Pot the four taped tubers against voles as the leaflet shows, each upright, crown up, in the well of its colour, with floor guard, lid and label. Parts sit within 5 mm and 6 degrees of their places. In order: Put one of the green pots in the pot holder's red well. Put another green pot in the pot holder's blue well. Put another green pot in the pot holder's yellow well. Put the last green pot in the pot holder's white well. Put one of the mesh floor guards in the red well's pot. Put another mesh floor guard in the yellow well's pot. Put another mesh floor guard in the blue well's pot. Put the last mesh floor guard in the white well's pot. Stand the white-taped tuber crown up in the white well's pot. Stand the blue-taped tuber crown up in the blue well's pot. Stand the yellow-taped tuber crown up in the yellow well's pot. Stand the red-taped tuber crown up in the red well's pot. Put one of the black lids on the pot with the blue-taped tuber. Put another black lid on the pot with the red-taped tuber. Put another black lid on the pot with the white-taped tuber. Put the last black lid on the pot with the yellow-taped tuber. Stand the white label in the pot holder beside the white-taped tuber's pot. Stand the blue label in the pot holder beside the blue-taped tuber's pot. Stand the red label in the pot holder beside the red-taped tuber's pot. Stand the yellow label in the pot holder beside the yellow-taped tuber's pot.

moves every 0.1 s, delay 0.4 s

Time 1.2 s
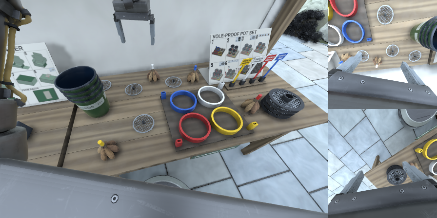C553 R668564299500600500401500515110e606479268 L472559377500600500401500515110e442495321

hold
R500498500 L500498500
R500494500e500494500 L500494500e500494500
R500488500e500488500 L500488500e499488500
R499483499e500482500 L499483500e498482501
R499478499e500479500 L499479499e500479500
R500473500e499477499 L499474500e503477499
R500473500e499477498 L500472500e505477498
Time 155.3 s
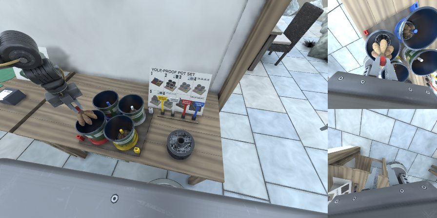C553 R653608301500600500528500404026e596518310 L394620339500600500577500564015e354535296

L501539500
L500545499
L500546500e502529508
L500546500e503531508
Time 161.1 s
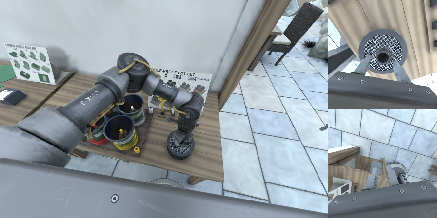C553 R653608301500600500528500404026e596518310 L522663317500600500576500564062e471564334

L500502500
hold
hold
hold
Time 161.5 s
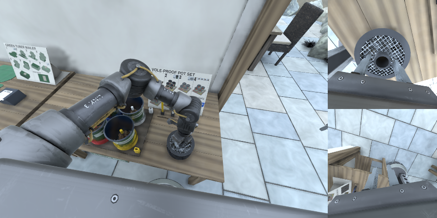C553 R653609301500600500528500404026e596518310 L522668317500600500576500564062e472569333

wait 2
L499488500
L497474501
L488463506
L477461512
L465464519e464467515
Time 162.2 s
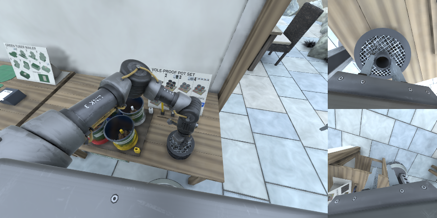C553 R653609301500600500528500404026e596518310 L522669317500600500576500564043e472569333

L458471522
L454477524
L453481524
L453484525
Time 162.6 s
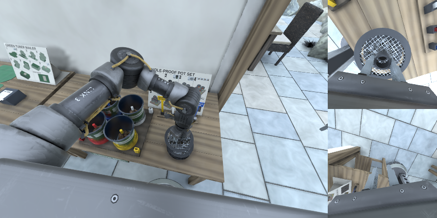C553 R653609301500600500528500404026e596518310 L517655320500600501576499564043e465559337

L452485526
L451487526
L451488525e453485495
L451489526
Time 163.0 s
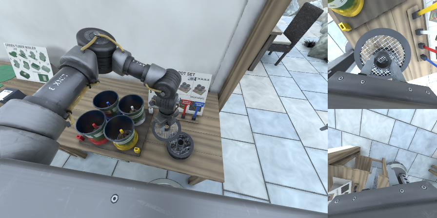C553 R653608301500600500528500404026e596518310 L499644330501600500576499564043e445549341

L452489526
L452489526
L452489526
L451489526
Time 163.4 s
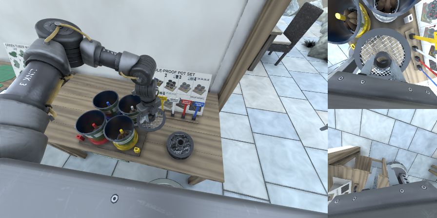C553 R653608301500600500528500404026e596518310 L478639341500600500577500564043e423543341

L451489526e468491486
L451490526e472491486
L451491526
L451493526
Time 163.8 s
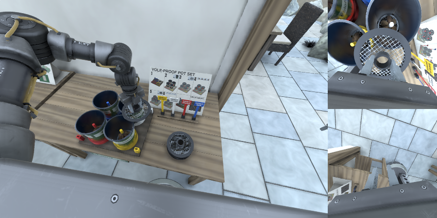C553 R653608301500600500528500404026e596518310 L457634352500600500577500564043e404539336

L450494527
L451497527
L452501526
L455510524e496506499
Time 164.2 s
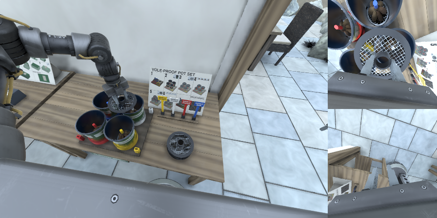C553 R653608301500600500528500404026e596518310 L436630363501600500577500564043e391536330

L461518521e500510502
L475523514
L489523506
L498514502
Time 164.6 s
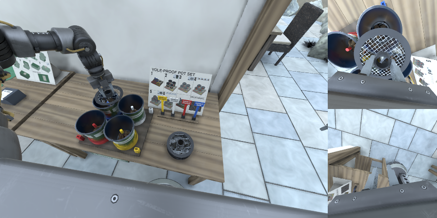C553 R653608301500600500528500404026e596518310 L415628374501600500577500564043e384537327

L500505500
hold
hold
L502508498
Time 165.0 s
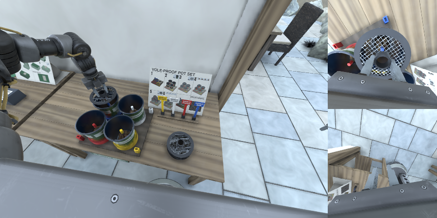C553 R653608301500600500528500404026e596518310 L404637381500600500576500564043e385542327

L502516498
L501517499
L500513500
L500507499
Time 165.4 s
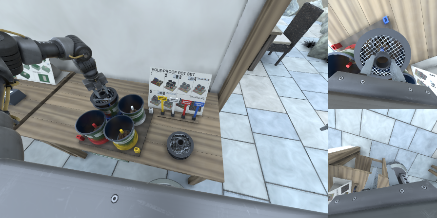C553 R653608301500600500528500404026e596518310 L403638381500600500577500564043e384543328

hold
hold
L500501500
L500500500
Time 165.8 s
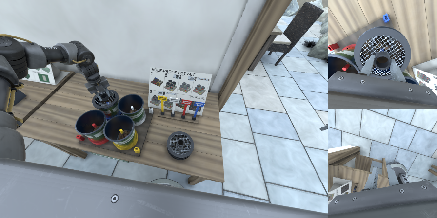C553 R653608301500600500528500404026e596518310 L404645380500600500577500564043e385547329

L500500500
hold
hold
L500500500500500500514
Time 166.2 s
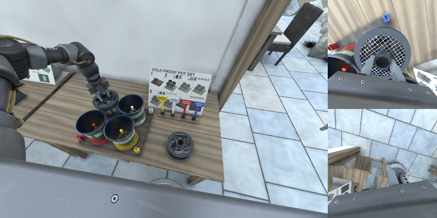C553 R653608301500600500528500404026e596518310 L404645380500600500577500564043e385547329

L500500500500500500513
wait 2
L500499500
L500490499
L501478499500500500506
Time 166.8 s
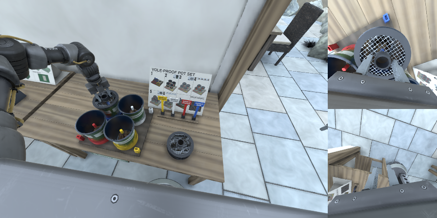C553 R653608301500600500528500404026e596518310 L404645380500600500577500564056e385547329

L508469495
L519467489
L532474483
L543485477
L549494474e510494505
